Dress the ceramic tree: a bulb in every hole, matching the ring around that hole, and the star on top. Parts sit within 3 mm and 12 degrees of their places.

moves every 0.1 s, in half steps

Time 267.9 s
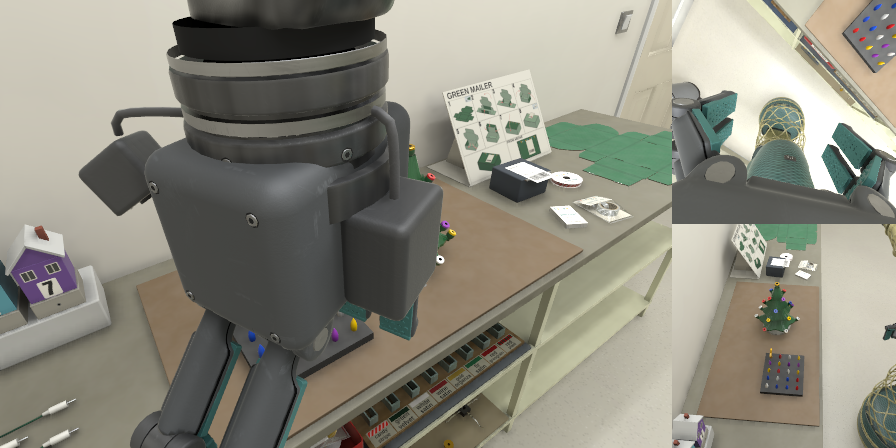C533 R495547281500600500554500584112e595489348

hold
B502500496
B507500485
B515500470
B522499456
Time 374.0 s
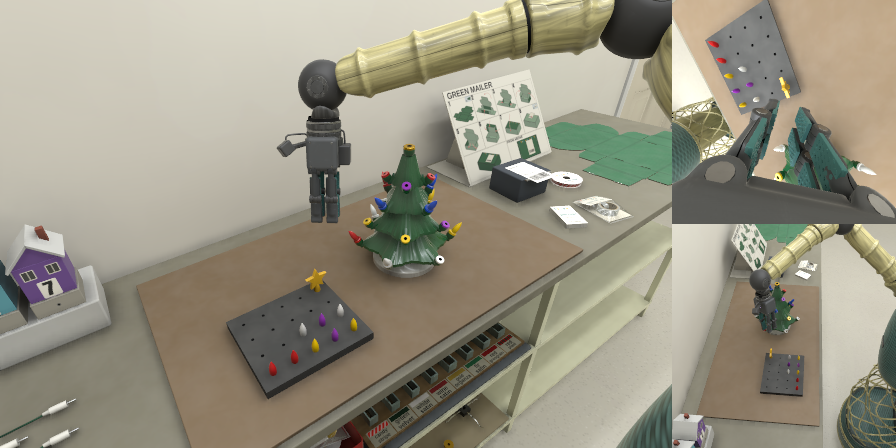C533 R488602415496598481511519598025e606520405

R460550412513500499500e452480464
R461550413514500497500e447480461
R462550411514500497500e441482455
R463554414514500497500e436484451
R466554420513500499500
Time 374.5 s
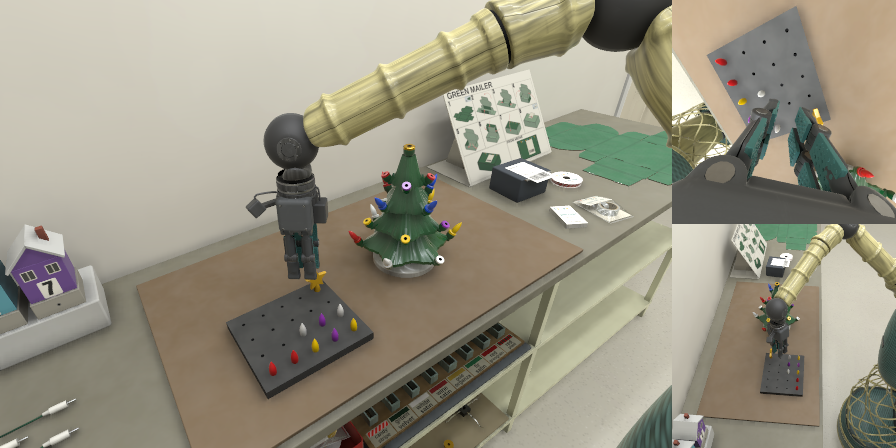C533 R478616391499600493511507599025e590515393

R472546434510500499500
R478536450507500500500
R486524470504500501500
R494514484503500499500
hold
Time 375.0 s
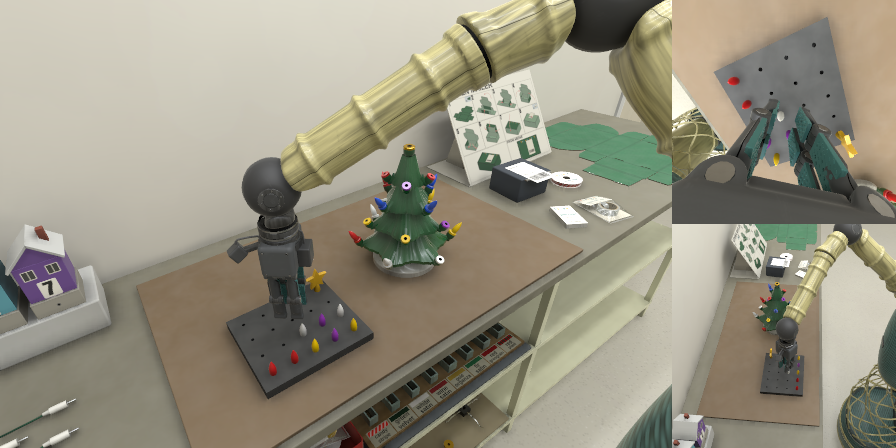C533 R473625379500600500511500599025e580513384

hold
hold
hold
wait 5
R501526498
R501552498e483520511
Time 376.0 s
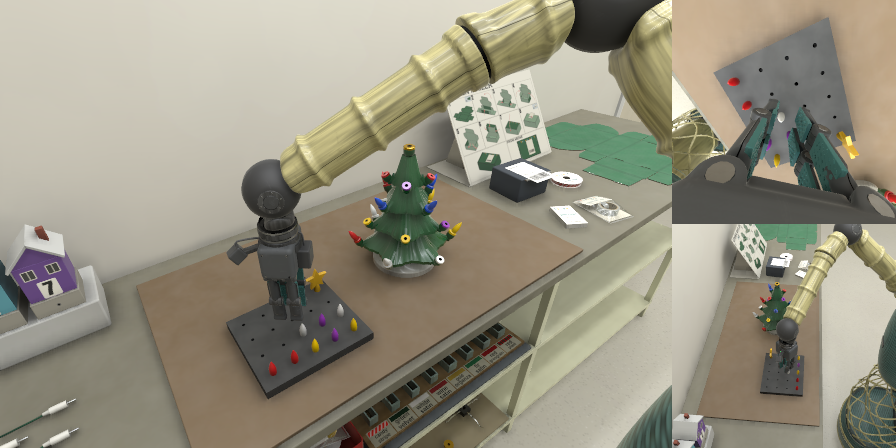C533 R473627379500600500511500599025e579514384

R500564500e480526513
R499556502e482524510
R501538498
R501520498
hold
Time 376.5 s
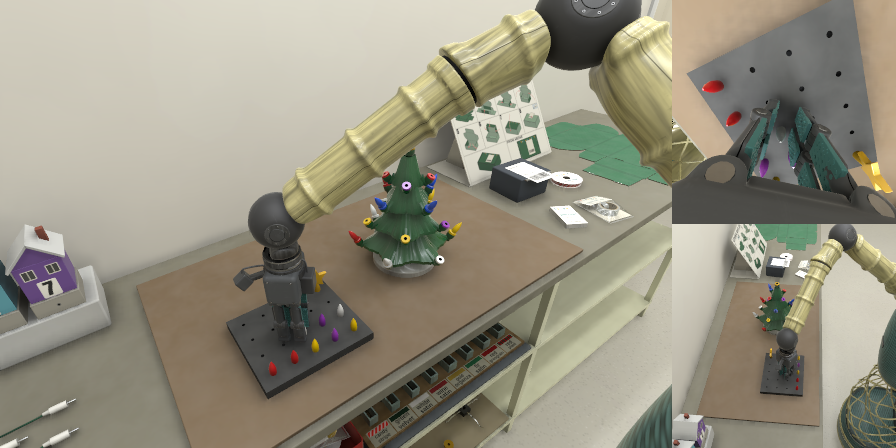C533 R473639379500600500511500599025e575519386

hold
R500500500500500500475
hold
hold
hold
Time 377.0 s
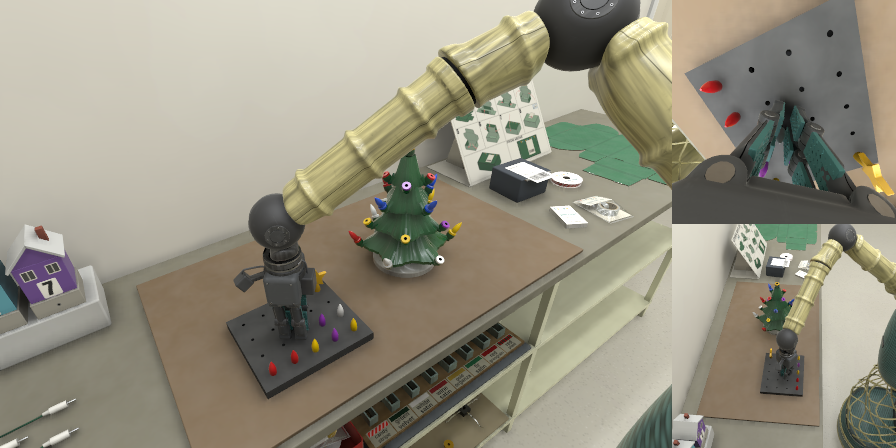C533 R473640379500600500511500599011e575519387

hold
hold
R500484500
R503466499
R516450505503498502500
R532442509507494504500
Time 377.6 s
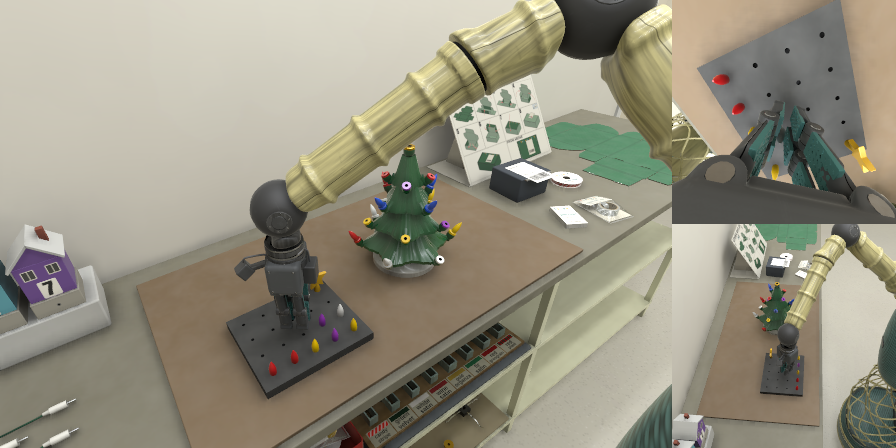C533 R475632380499600502510498599011e578516385

R554440516508488505500e570452498
R571446523513484506500e585450498
R587458528514482507500e596446496
R597468530517480506500e602446490
R605476533519480508500e604450487
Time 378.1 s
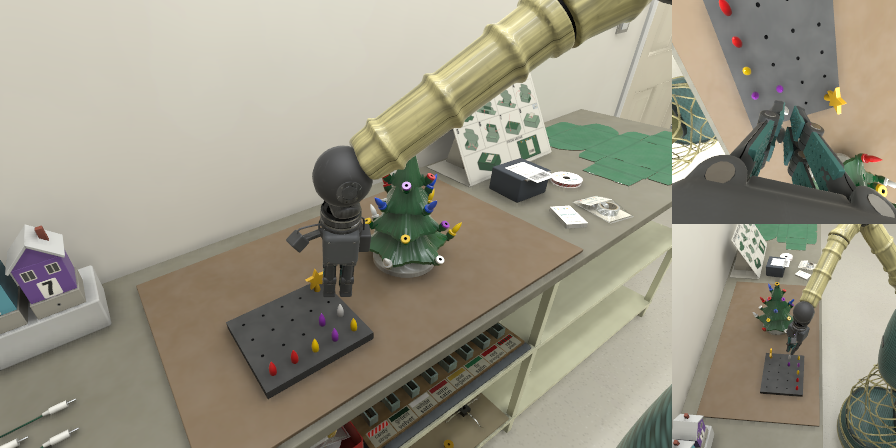C533 R497620387490598515495485599011e601501384

R606484536519482508500e604456484
R605488537518482505500e601462480
R605492537519482503500e598468478
R605496540521482504500e596472477
R603500543521482504500
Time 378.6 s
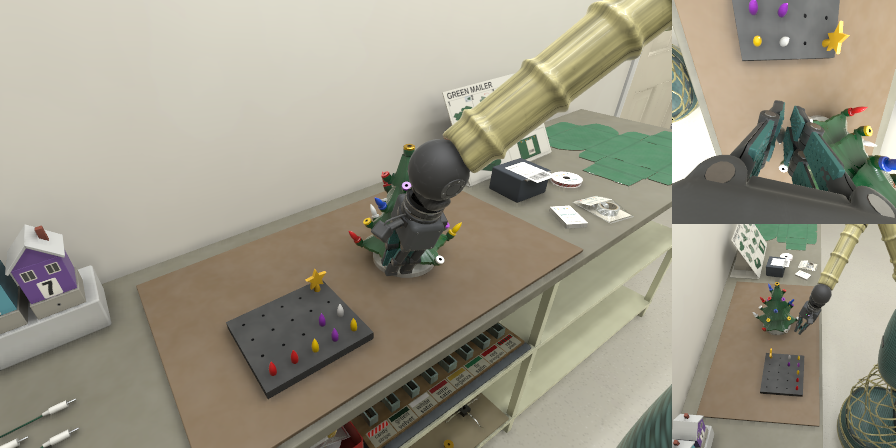C533 R525618397480593530479466592011e629492379

R598508547519482503500
R588518548521482501500e565486480
R571522544519486500500e545492486
R553520537516490501500e527496491
R532514524510494499500e514498497
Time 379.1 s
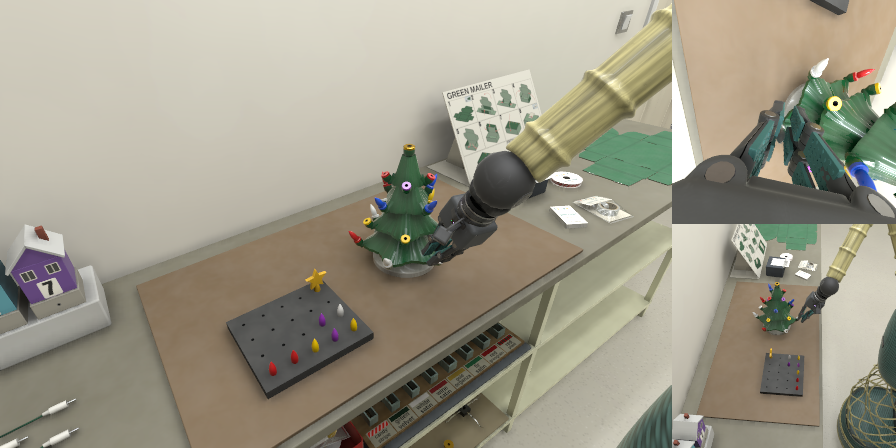C533 R545623408473587541468452582011e645489375

R516510513506496499500e503500499
R506506506
hold
hold
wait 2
R499502502
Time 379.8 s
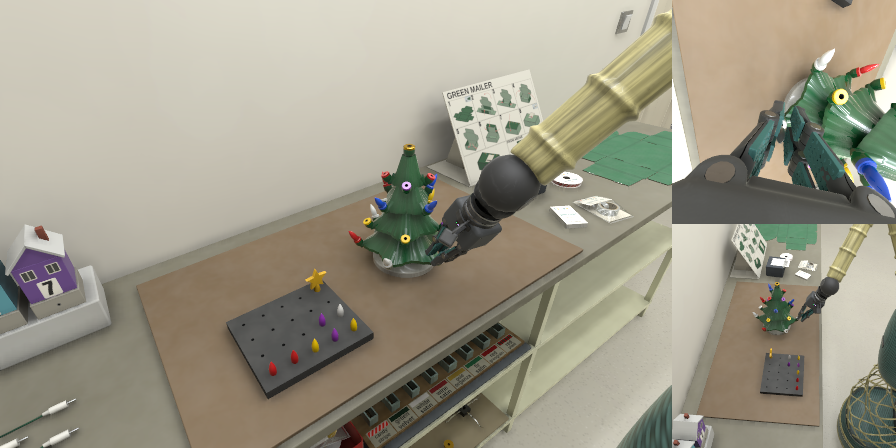C533 R546624410473587542467451581011e646489375

R499504504
R501508506
R500510507
R498510506
R497508505
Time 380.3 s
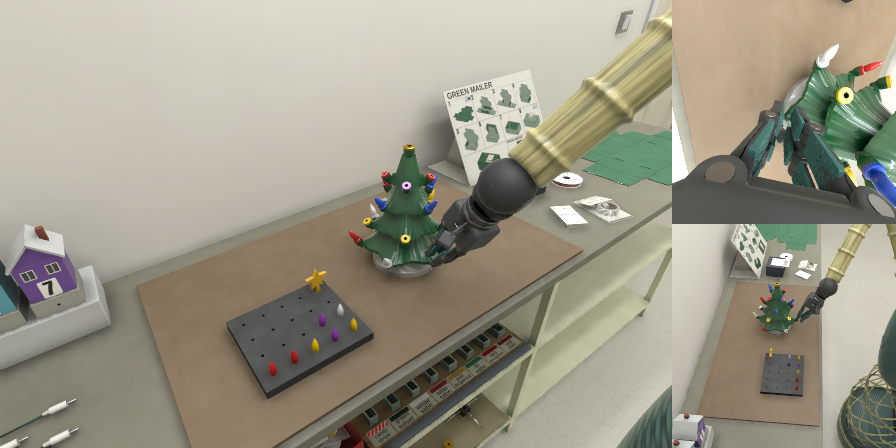C533 R546626411473587542467451581011e645490376

R495508504
R495510504
R497510505
R498508503
hold
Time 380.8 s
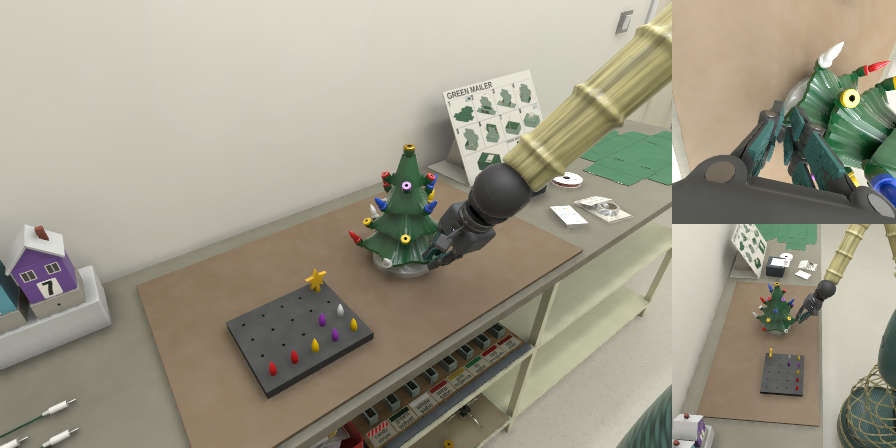C533 R545628412473587542467451581011e642491378

hold
R498500499500500500513
hold
hold
R500500500
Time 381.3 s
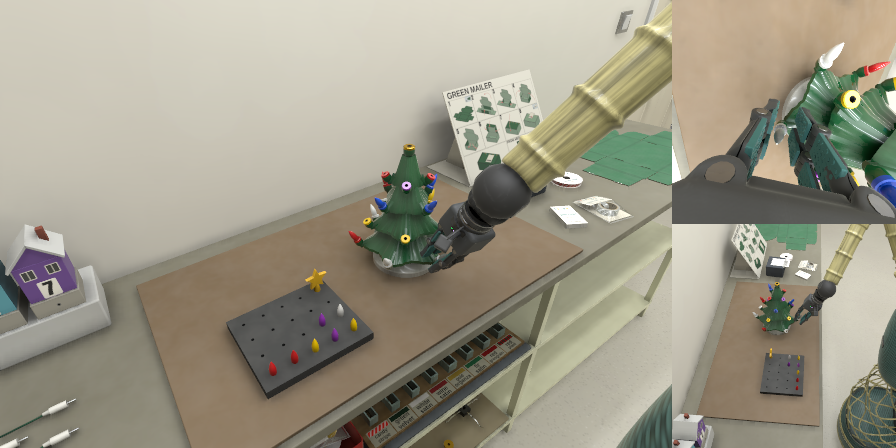C533 R545628412473587542467451581025e642491378

R501494498
R505482492
R505468482
R497456472497500498500e524484475
R480452465493500496500e515490481
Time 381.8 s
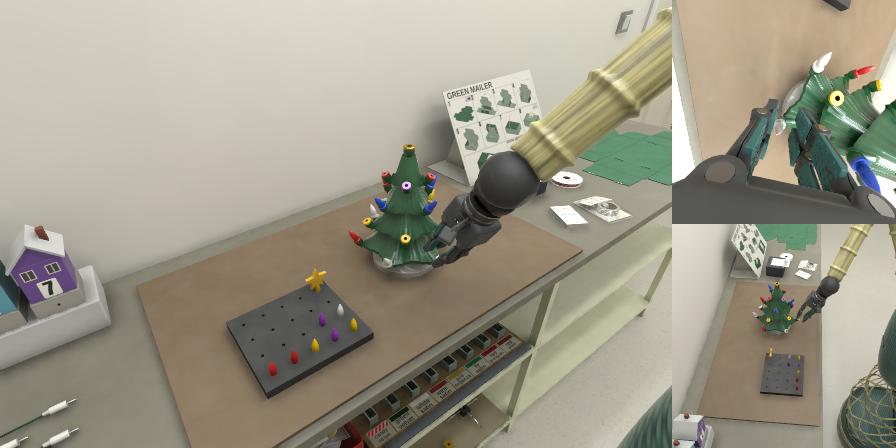C533 R545621408474588541467452581025e646488374

R459458461490500493500e496498495
R441470459487500491500
R424482460483500489500
R413494462483500489500e430522538
R406502468482500491500
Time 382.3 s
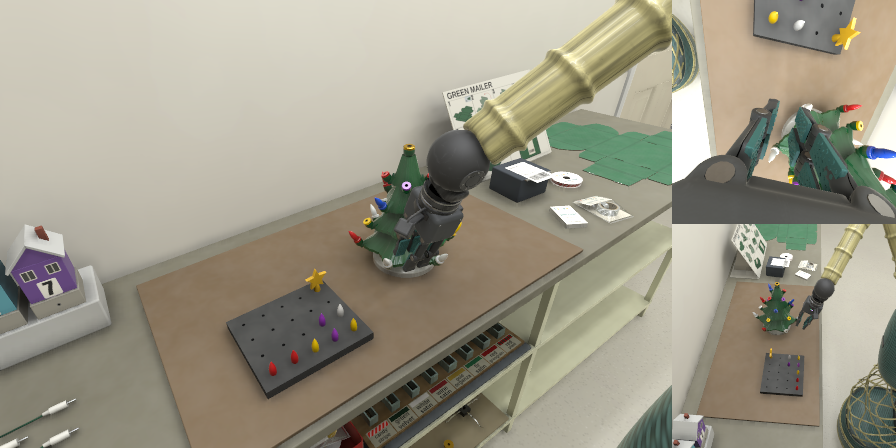C533 R527615397482594529463467587025e636490377

R405508469482500491500
R405512469483500489500
R403514470483498489500e408542538
R404514471482498491500e411548538
R408518473482500491500e411550530
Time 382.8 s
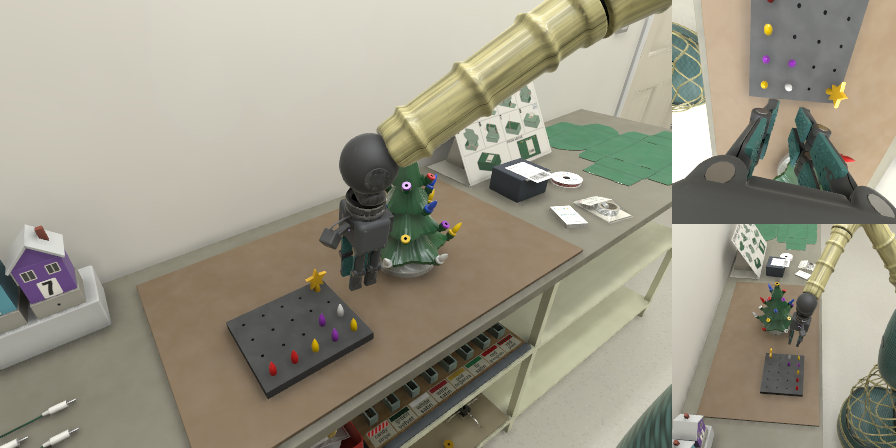C533 R501618390492599513461485591025e612500386

R410524470484500492500e409552526
R416528471484500492500e415552521
R432526477487500494500e428546515
R453522484492500495500e447536511
R472512489495500497500
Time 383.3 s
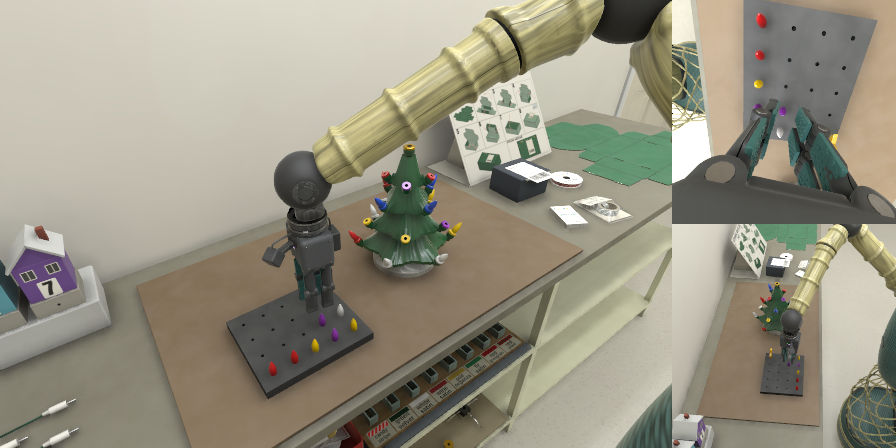C533 R483624383500600501460499592025e591512391

R484506495
R494504498
hold
hold
hold
hold
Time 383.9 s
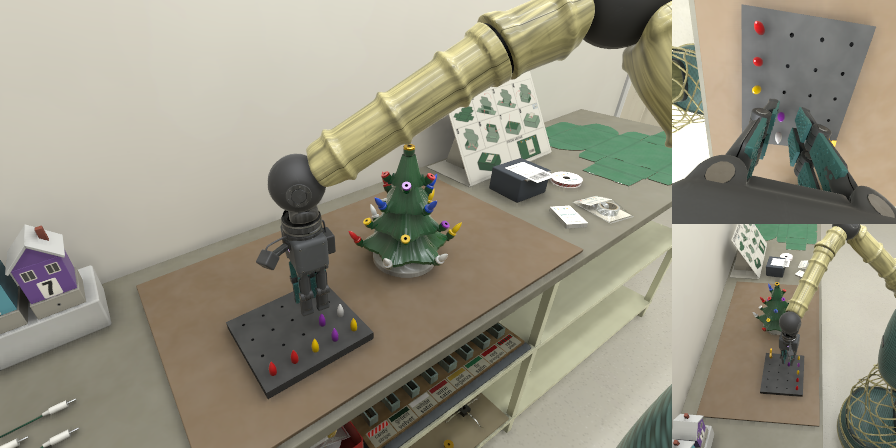C533 R482625383500600501460499592025e589514391

R500524500
R500550500
R500564500
R501556498
R501538498e489520510
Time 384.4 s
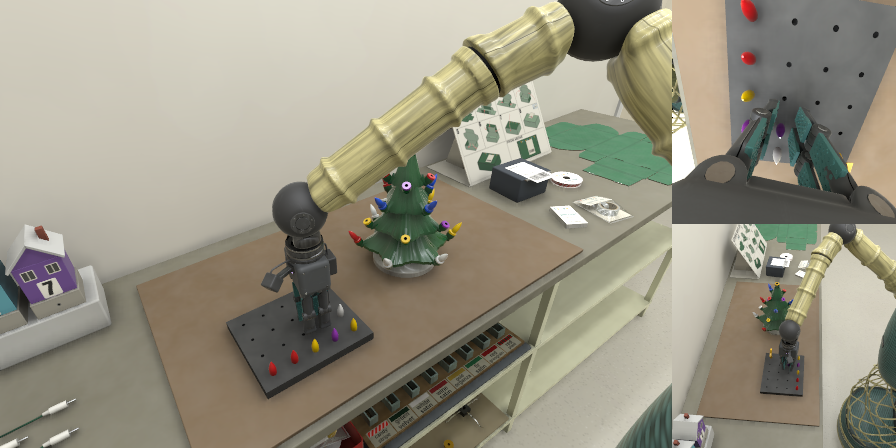C533 R482638383500600500460500592025e584518392

R501520498e496514509
R500508500e499506504
hold
hold
R500498500500500500475
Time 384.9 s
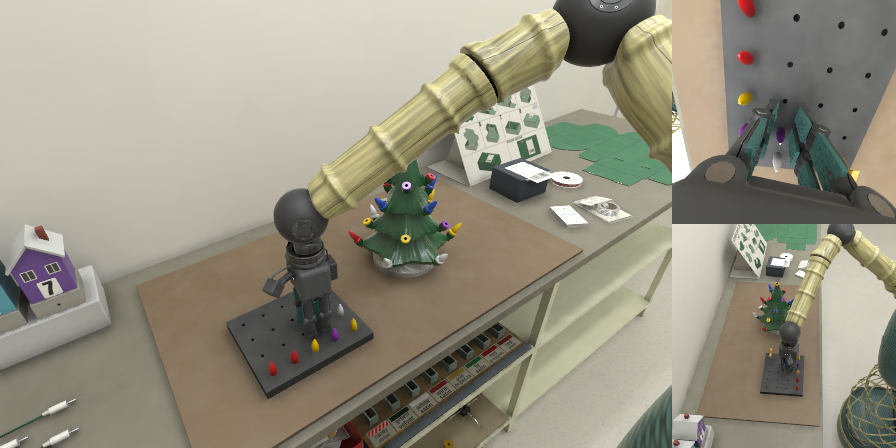C533 R482640383500600501460499592025e584520394

R500500500
hold
hold
hold
hold
R500484500
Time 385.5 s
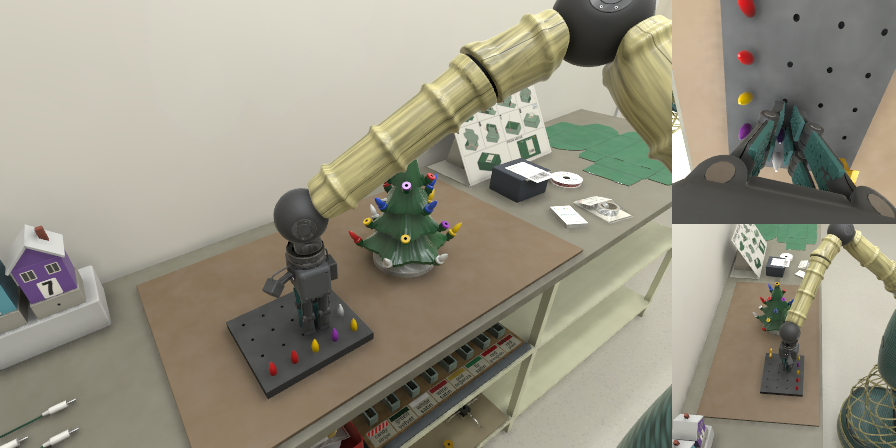C533 R482639383500600500460500592011e584520394

R502466501
R513448506501498503500
R526440512501494506500
R545438522505490508500
R562442529507486512500
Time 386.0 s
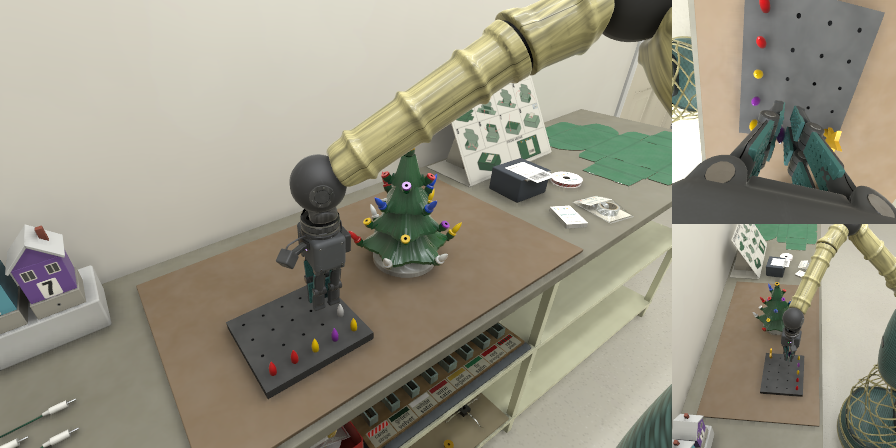C533 R487627386496600502456496590011e595512393

R579450532508484513500e613468514
R590458535508484513500e622474518
R593466537508484513500e625478513
R594470535510482514500e630484506
R596474532511482512500e632492503
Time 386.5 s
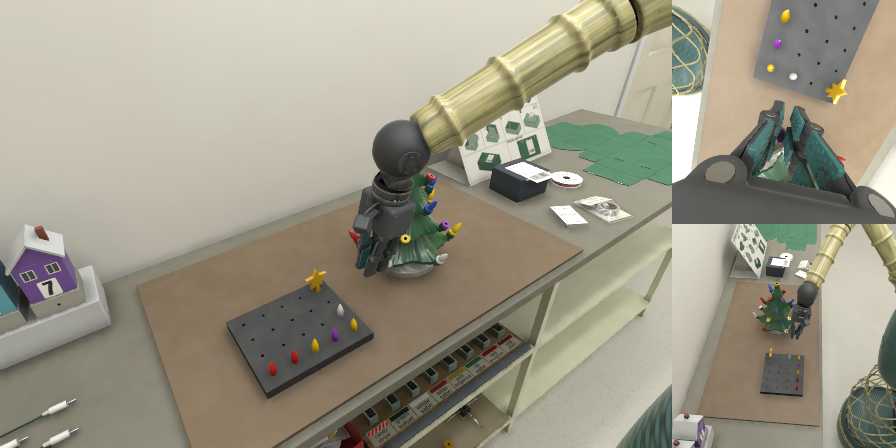C533 R513615396480597510443480580011e628505396

R599474531511484512500e634498499
R599476536511484512500e637506499
R595476538513484513500e638516497
R593480544514484512500e635528497
R589484551514484512500e633538498
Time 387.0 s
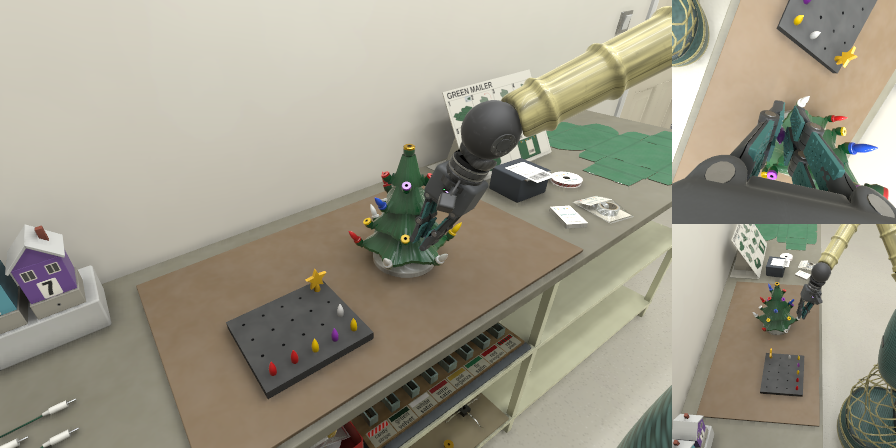C533 R539609406466593517435464567011e666509396

R579490559514484512500e621548500
R566498564513486509500e603554503
R547506559512488508500
R530508549510490507500
R518506531508494505500
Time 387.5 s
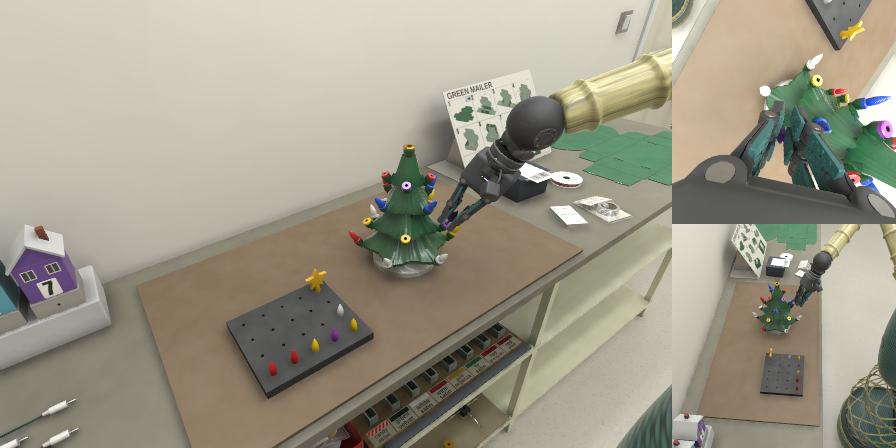C533 R553610421456587522431452555011e691522397

R510504518
R503502507
hold
hold
R500500500500498500500
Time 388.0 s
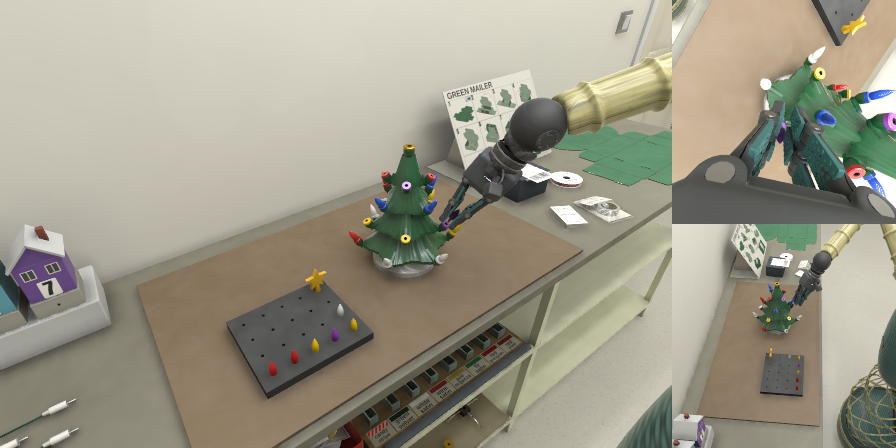C533 R554610423456587523432451554011e693523397

hold
hold
hold
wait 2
R499502502
R498504503
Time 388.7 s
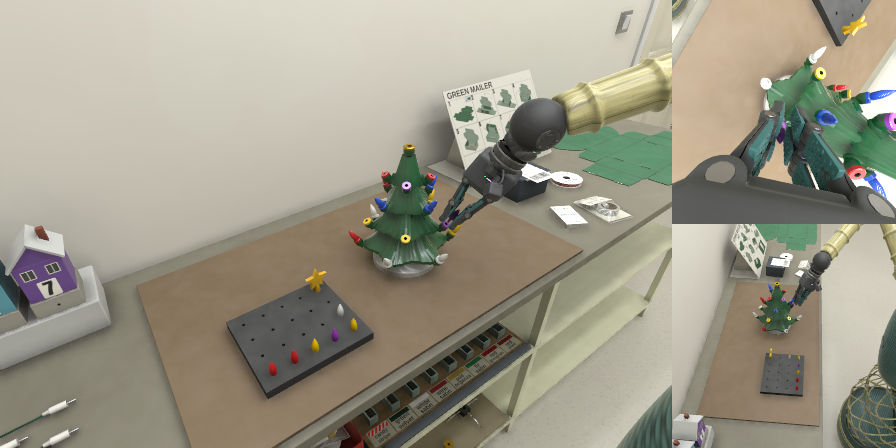C533 R554610423455587522431451553011e693524397

R498506506
R498508506
R497510505
R493510503
R494510501
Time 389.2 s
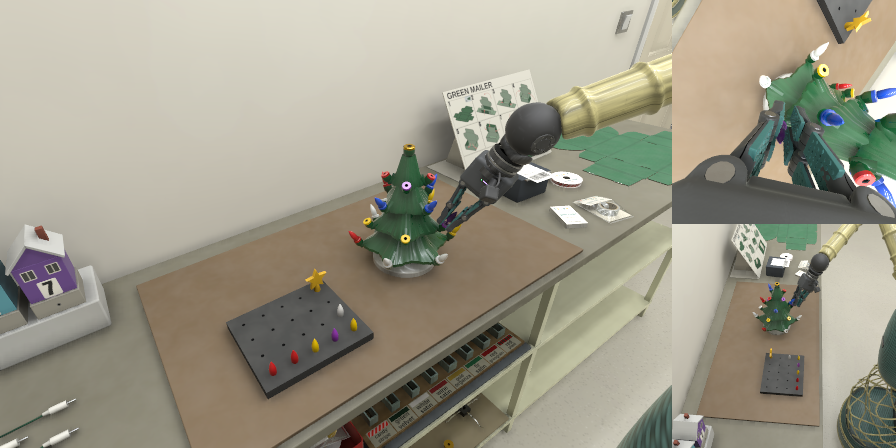C533 R554613425456587522431451554011e692524398

R494510501
R492510502
R493508503
R496504499
hold
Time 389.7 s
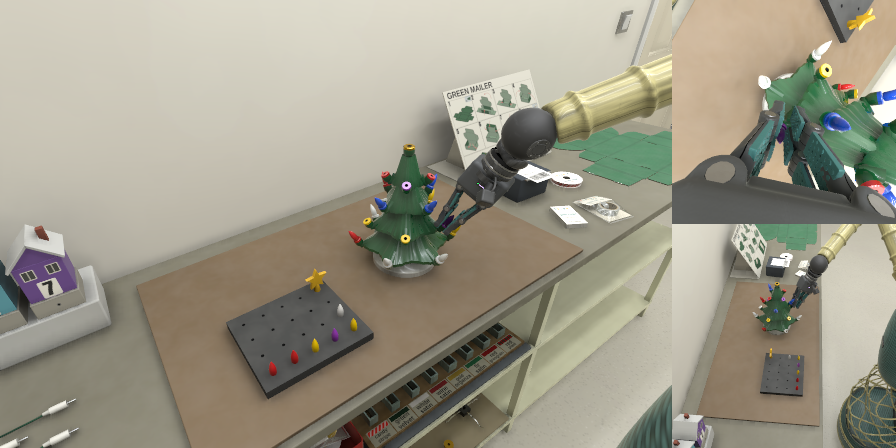C533 R553615425456587523431451554011e690524399

R498500499
hold
R498500499500500500513
hold
hold
hold
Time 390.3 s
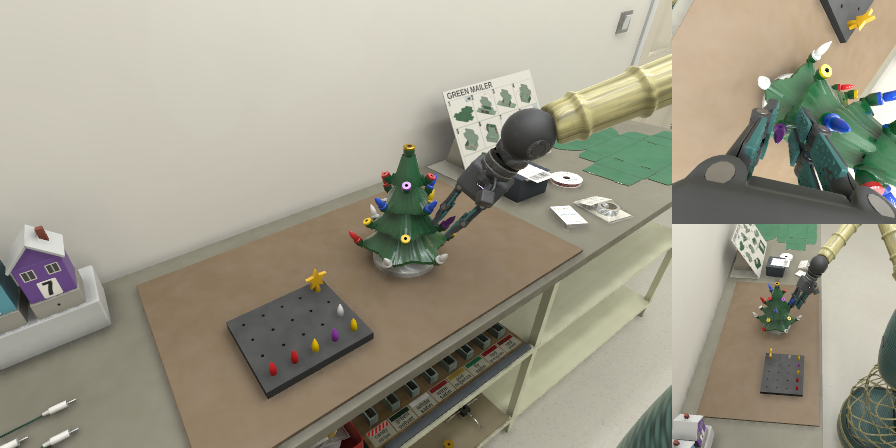C533 R552615425456587523431451553025e690524399

R500498500
R505488496
R511474490e523502491
R513460477498502499500e520494484
R506456461494506494500e506480480
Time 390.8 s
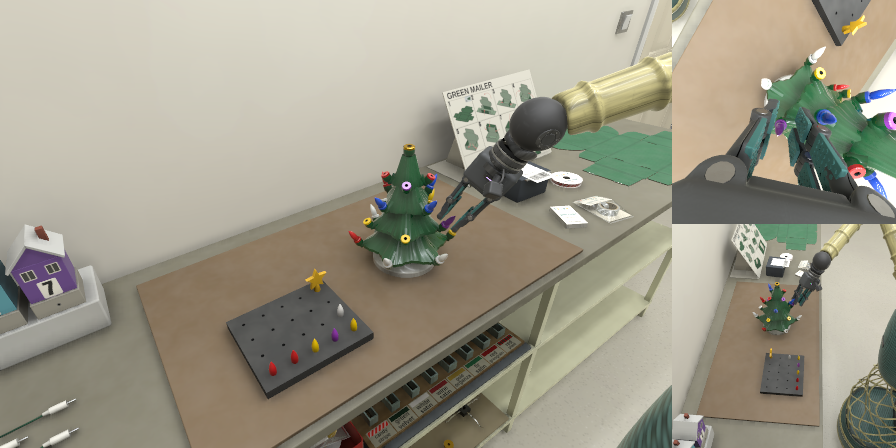C533 R555609422456587522432452555025e693523397

R486464445491510492500
R466476435488514490500
R446492433484516487500
R426506438484518485500e379442500
R411520447484518485500e359452508
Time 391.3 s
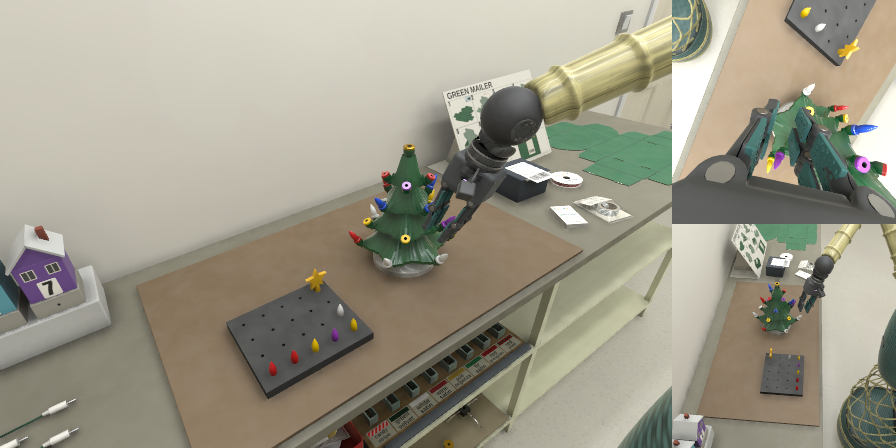C533 R542606405469594516436467569025e675510393

R401526457485518486500e350464510
R399530465485518486500e349478509
R397534471485520486500e349492509
R394534472488520485500e351502505
R394534472488520485500
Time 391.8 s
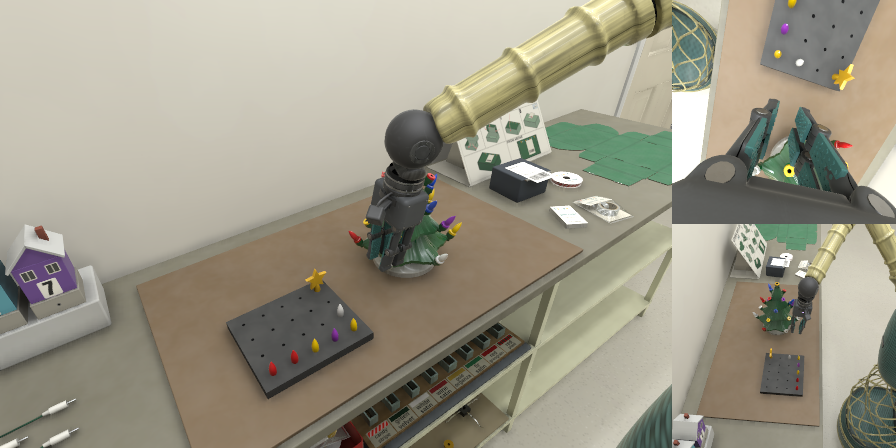C533 R514614397486599508447485583025e634504395

R398538469488520485500
R405540469490518486500
R420538472492516487500
R439532477495514490500e413528498
R460522484497508493500e444522502
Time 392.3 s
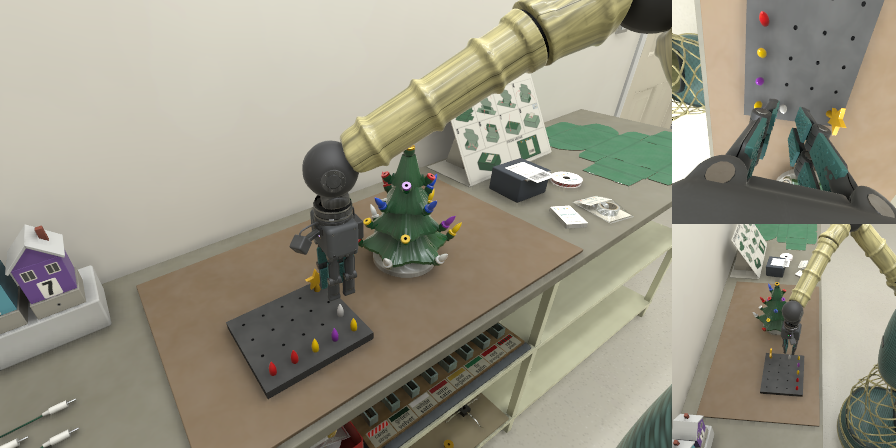C533 R492624389499600501459499591025e601510394

R478514493497504498500e469512499
R491506496e488506500
hold
hold
hold
hold
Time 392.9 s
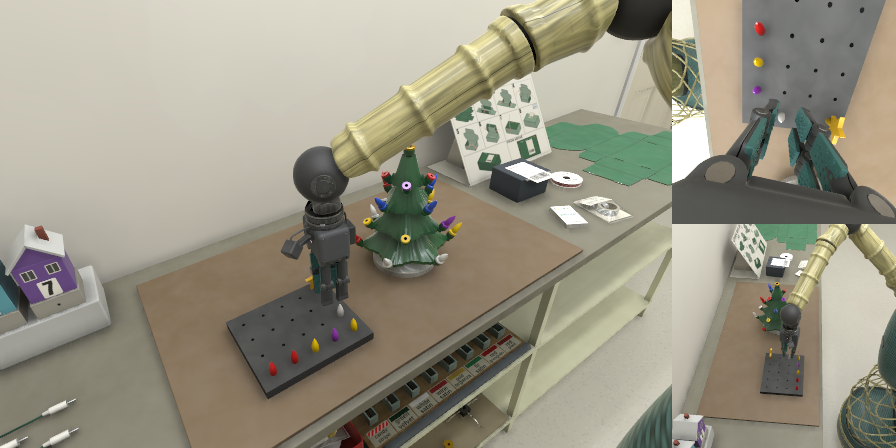C533 R490625389500600500460500592025e597512394

R502526501
R502552501
R500562500
R499556502
R500540500e485518509
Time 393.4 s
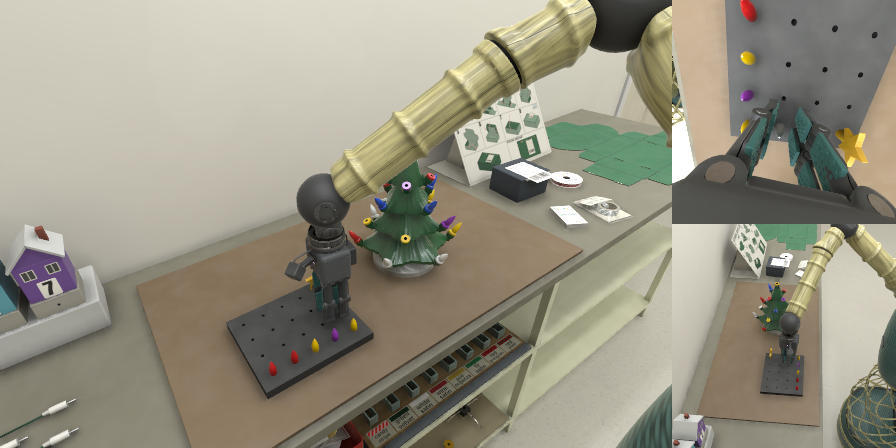C533 R490638389500600500460500592025e592516395

R501522498e491510506
Re497504501
hold
R500500500500500500475
hold
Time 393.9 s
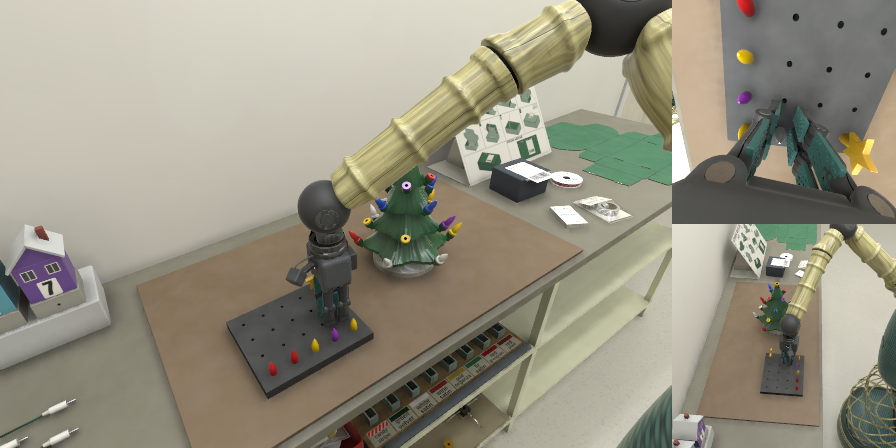C533 R491640389500600500460500592012e591517396

R500500500
hold
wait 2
R500484500
R502466501
R505446510498500499500
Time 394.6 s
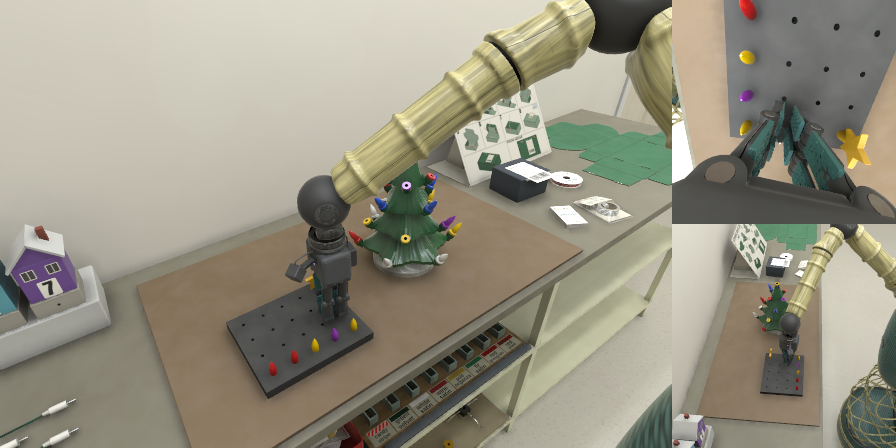C533 R491636389500600500460500592011e593516395

R509436523495500497500e533494512
R512434544490500493500e540506526
R516438560488502492500e540514531
R517442573486500493500
R516448582484500492500
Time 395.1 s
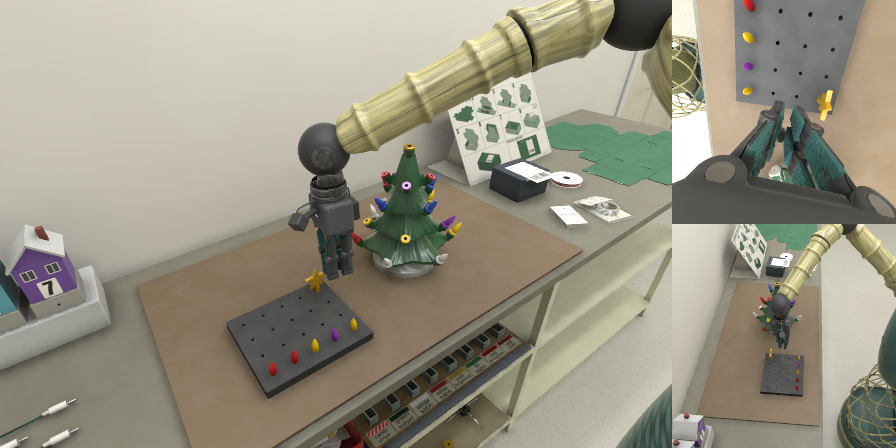C533 R494619402504600491460510591011e603517401

R513456590484500492500
R510462595487500491500
R510466598487500491500
R512472596485500490500e490546530
R515478598484500492500
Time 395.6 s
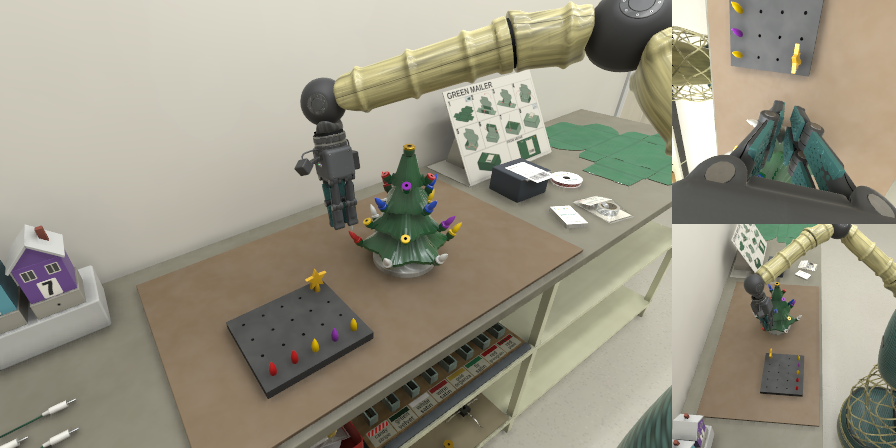C533 R498609427512596476462526589011e604527409

R517482599486500493500
R525488597487500491500
R531494592487500491500
R541506584487500491500
R549516575487498491500e493552526
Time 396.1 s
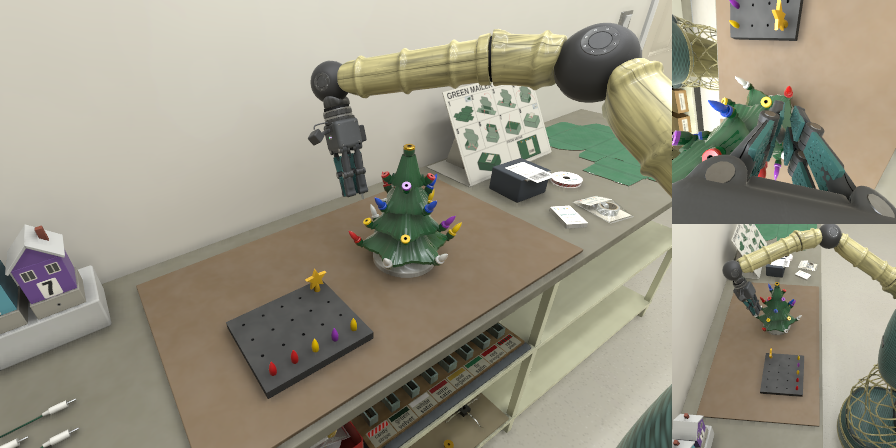C533 R506606452518591463465541584011e600540416

R546520558488498492500
R538520541490500493500
R525514524
R515508510497500498500
R507502504
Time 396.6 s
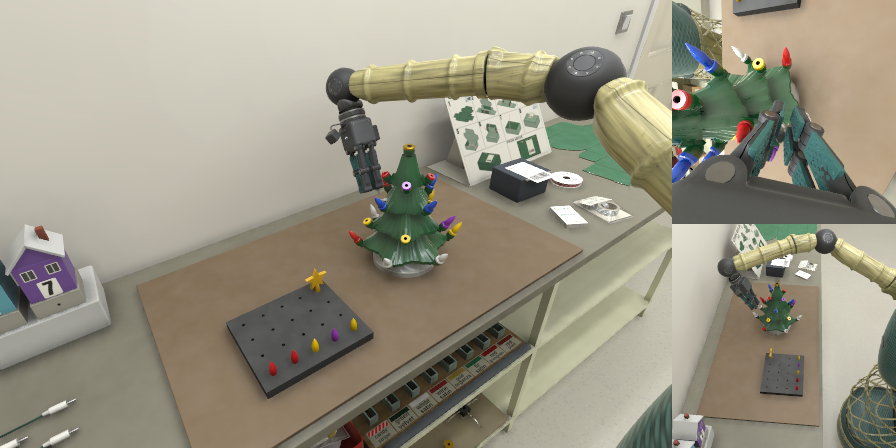C533 R515610463522587455466550580011e600548420

hold
hold
hold
hold
R501502498
R506504499
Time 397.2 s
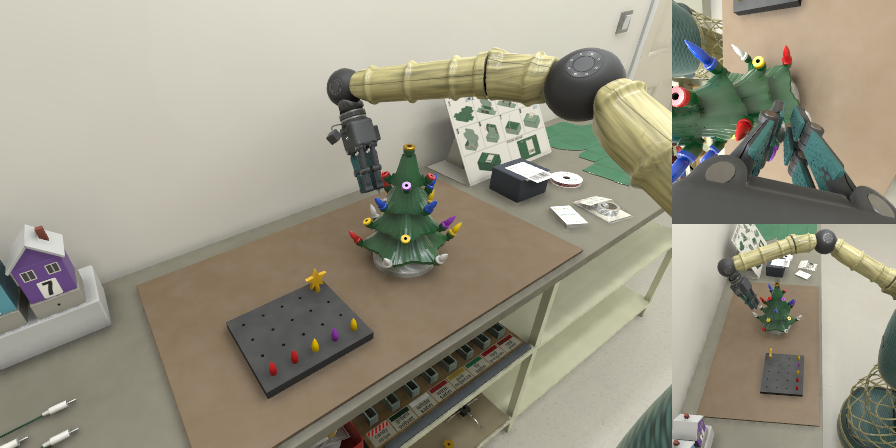C533 R515611463522587455466550580011e600548420

R508506498
R509506497
R508506495
R506508494
R503508495
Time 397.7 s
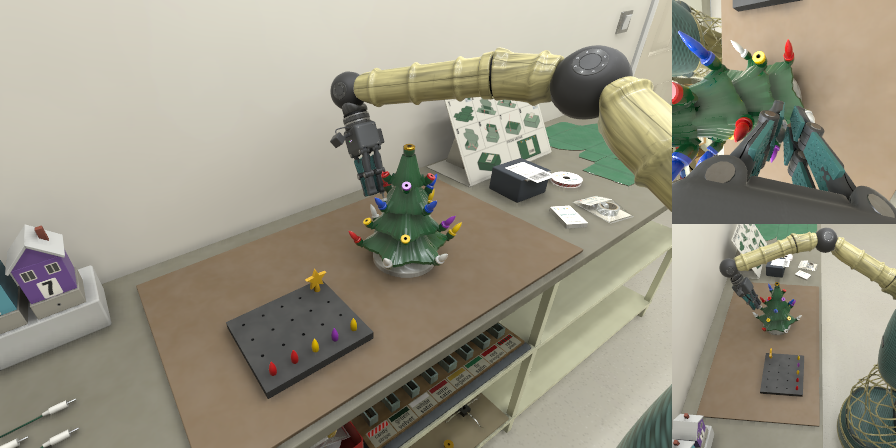C533 R517613462522587455466550580011e603548421

R502510494
R502510494
R502510494
R502508497
hold
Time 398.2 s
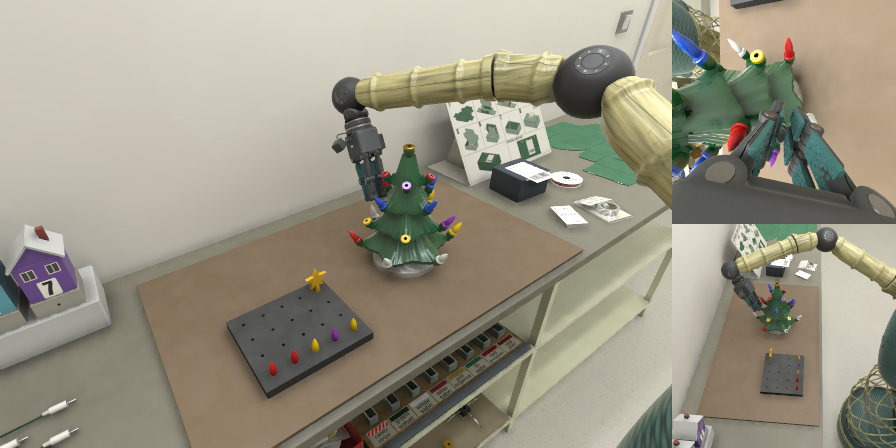C533 R518615461522587455466550580012e604548421

hold
R501500498500500500513
hold
hold
hold
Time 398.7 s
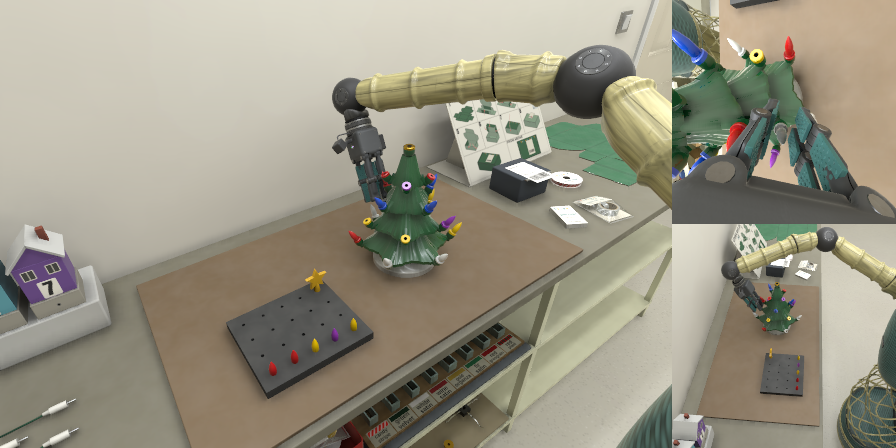C533 R518616461522587455466550580025e604548421

hold
R497490505
R492476512
R480464509503500499500
R467460500504500501500
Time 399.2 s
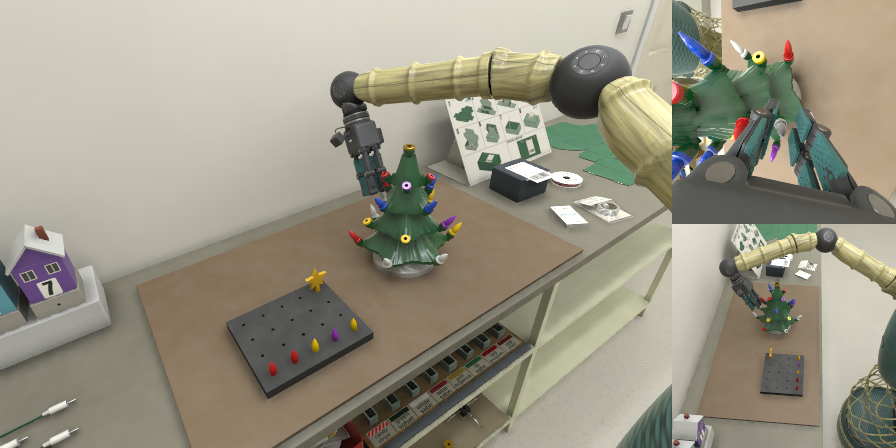C533 R516611462522587456466549580025e601547420

R453464481506500502500e471492486
R443474463508500505500
R438490441510500507500
R442500424511500505500
R447508413511500505500
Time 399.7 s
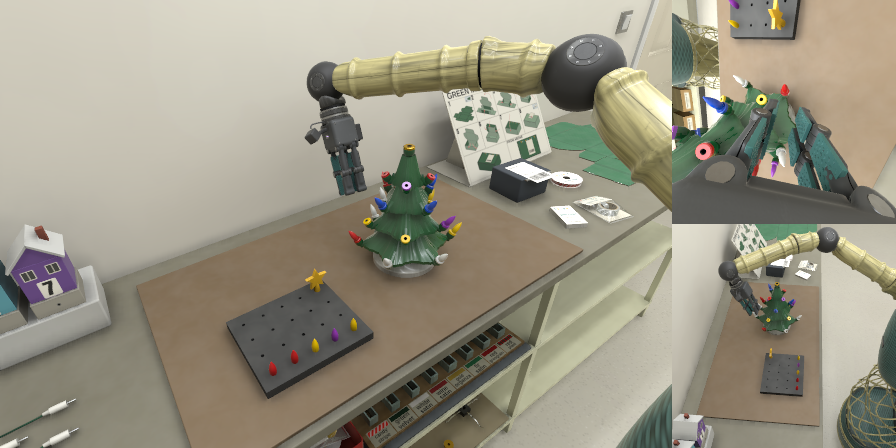C533 R502606451519591463465542584025e595541415

R451512406510500507500
R458514403510500507500e503464481
R461514403510500507500e503468481
R462514401512500508500e498466477
R463514399512500508500
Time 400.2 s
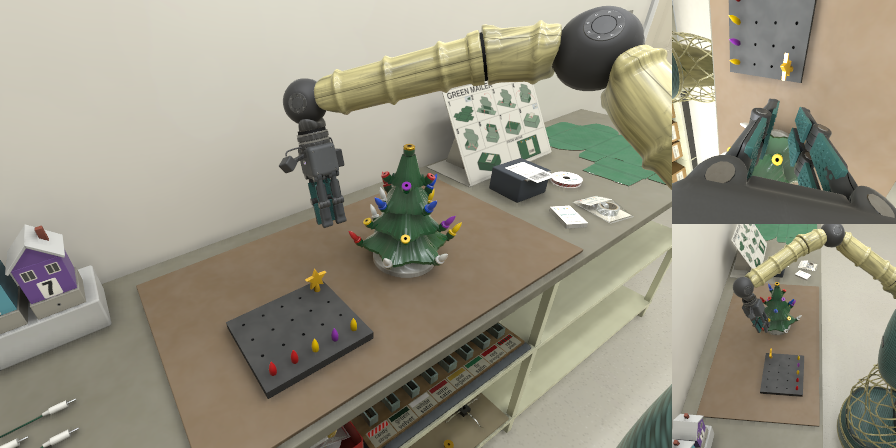C533 R491610428515595472463532587025e595531409

R463512399510500507500
R462514401510500507500
R462514401510502507500
R462514401510502507500e472472463
R461514403510500507500e467476462
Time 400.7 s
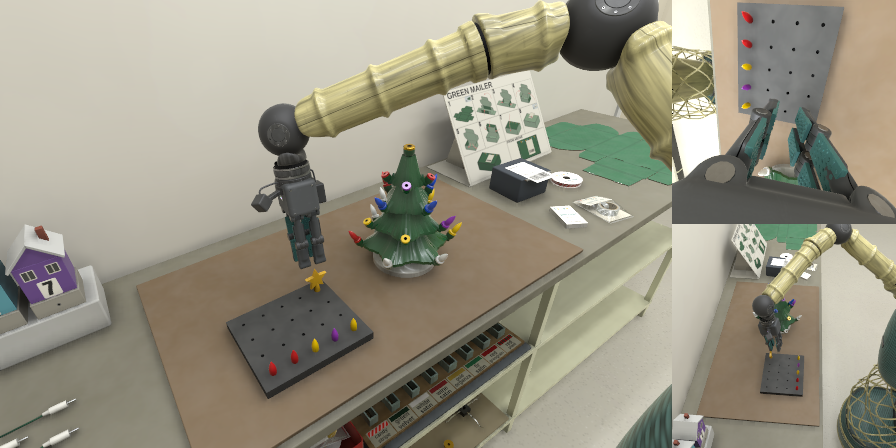C533 R479614398509598483461519590025e589522399

R460516404511500505500e462476456
R458518403511500505500
R459520402510500507500
R460522404510500507500
R460528407510500507500
